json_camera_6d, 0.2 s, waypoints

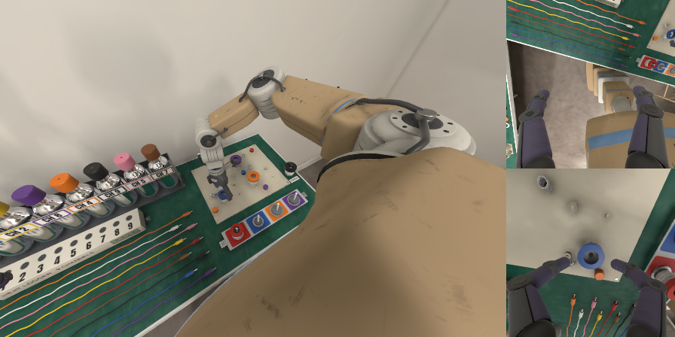R -129 98 706, 0 64 77, 66 58 -48, 60, tips 0 -39 138, 0 38 139. L -329 164 144, 0 63 77, 65 -59 48, 126, tips 0 75 146, 0 -74 147. Base. Head -49 51. Camera 664, 0 -63 -77
{"right": {"position": [-0.129, 0.098, 0.706], "rotation": [0.749, -0.506, 0.429, 0.663, 0.575, -0.479], "gripper": 0.060, "thumb": [0.000, -0.039, 0.138], "index": [0.000, 0.038, 0.139]}, "left": {"position": [-0.329, 0.164, 0.144], "rotation": [-0.759, -0.505, 0.412, 0.651, -0.586, 0.482], "gripper": 0.126, "thumb": [0.000, 0.075, 0.146], "index": [0.000, -0.074, 0.147]}, "base": [0.000, 0.000, 0.000], "head": [-0.861, 0.883]}

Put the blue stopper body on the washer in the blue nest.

{"right": {"position": [-0.128, 0.102, 0.709], "rotation": [0.749, -0.513, 0.420, 0.663, 0.579, -0.475], "gripper": 0.060, "thumb": [0.000, -0.039, 0.138], "index": [0.000, 0.039, 0.139]}, "left": {"position": [-0.329, 0.164, 0.144], "rotation": [-0.759, -0.505, 0.411, 0.651, -0.586, 0.482], "gripper": 0.126, "thumb": [0.000, 0.075, 0.146], "index": [0.000, -0.074, 0.147]}, "base": [0.000, 0.000, 0.000], "head": [-0.860, 0.882]}
